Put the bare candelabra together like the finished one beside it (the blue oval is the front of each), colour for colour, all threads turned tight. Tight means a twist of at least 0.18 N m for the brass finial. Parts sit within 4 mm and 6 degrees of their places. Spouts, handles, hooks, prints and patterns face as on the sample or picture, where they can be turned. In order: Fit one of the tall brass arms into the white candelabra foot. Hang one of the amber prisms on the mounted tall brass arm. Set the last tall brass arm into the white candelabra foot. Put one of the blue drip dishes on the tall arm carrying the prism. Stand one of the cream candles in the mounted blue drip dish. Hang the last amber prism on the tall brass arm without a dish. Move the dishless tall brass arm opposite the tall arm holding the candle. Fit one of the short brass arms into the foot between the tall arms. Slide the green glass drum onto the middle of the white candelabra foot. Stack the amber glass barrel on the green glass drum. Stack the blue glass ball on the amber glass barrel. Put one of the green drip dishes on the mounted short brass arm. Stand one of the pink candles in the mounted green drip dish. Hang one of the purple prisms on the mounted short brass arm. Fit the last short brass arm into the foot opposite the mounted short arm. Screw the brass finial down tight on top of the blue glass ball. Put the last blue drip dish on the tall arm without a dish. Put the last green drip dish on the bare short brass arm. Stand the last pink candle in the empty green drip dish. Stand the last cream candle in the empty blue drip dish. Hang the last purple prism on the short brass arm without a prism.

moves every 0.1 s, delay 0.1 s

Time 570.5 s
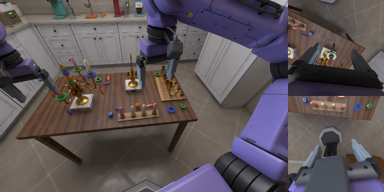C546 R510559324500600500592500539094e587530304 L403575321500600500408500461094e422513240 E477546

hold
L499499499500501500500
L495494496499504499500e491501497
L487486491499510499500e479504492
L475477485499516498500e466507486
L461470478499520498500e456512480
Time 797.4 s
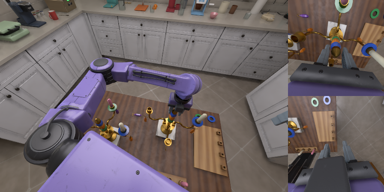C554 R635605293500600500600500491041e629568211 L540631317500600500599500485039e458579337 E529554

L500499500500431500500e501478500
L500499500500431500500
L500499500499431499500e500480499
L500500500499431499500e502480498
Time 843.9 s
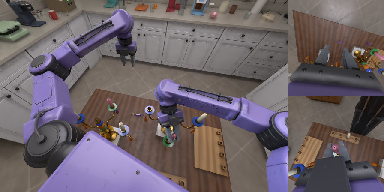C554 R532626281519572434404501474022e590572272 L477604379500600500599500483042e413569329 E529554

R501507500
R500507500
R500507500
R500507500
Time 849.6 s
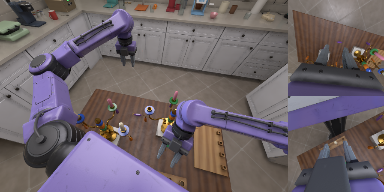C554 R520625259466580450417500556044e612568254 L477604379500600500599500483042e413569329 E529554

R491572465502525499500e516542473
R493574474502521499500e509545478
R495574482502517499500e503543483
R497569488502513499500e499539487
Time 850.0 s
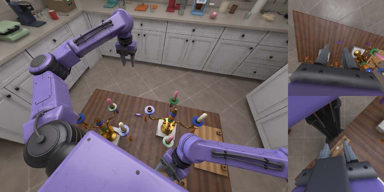C554 R517649248455581463437500577044e619581244 L477604379500600500599500483042e413569329 E529554

R499557494501509499500e497531491
R500541497501506499500e496523494
R501523499501503499500
R501510500
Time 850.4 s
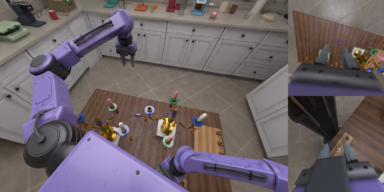C554 R516668245452582469445500584044e619593241 L477604379500600500599500483042e413569329 E529554

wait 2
R500500500
R500501500
R500510501
R501522503500500499500
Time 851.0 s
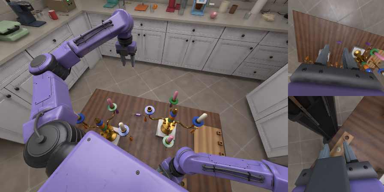C554 R517669246452582470446499584044e618594240 L477604379500600500599500483042e413569329 E529554

R501532503
R501536502e492520500
R500533501e493519498
R501527500e494516497
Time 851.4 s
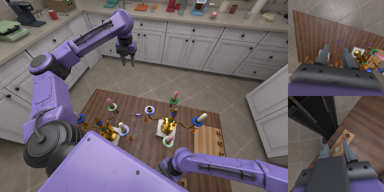C554 R517678246453583469446500584044e616598241 L477604379500600500599500483042e413569329 E529554

R500517500
R500509500
hold
hold
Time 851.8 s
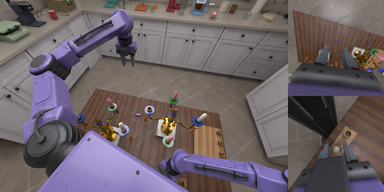C554 R517685247453583470446500584044e615603241 L477604379500600500599500483042e413569329 E529554

R500500500500500500460
R500500500500500500460
R500500500500500500468
hold
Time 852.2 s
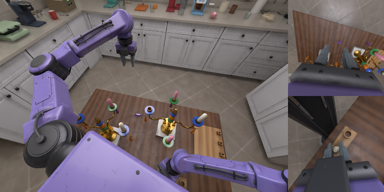C554 R517686247453583470446500584023e615603241 L477604379500600500599500483042e413569329 E529554

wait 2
R501488499
R500475499
R500459500e509478501
R499448502500499500500e510473502
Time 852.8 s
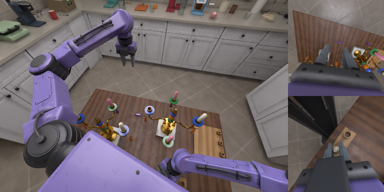C554 R517681246453583470446500584022e615601241 L477604379500600500599500483042e413569329 E529554

R499436506e508466505
R498428510499498500500e507459509
R497424518499497500500e502455514
R495424526499497500500e499455516
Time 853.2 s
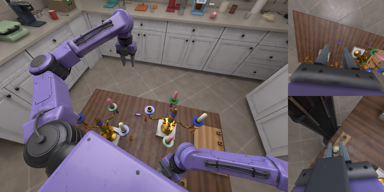C554 R517659249453583470445500584022e619590242 L477604379500600500599500483042e413569329 E529554

R493427535499496499500e493458521
R492432543499496499500
R490438551499496500500
R489443558499496500500
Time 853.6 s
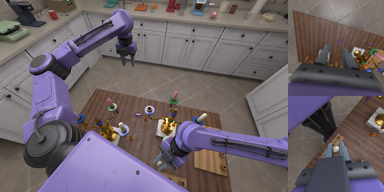C554 R515635261456584467442501581022e617575249 L477604379500600500599500483042e413569329 E529554

R488450564500496500500e473477530
R487456568500495500500e468482532
R486463572500496500500e462488534
R486468574500495500500
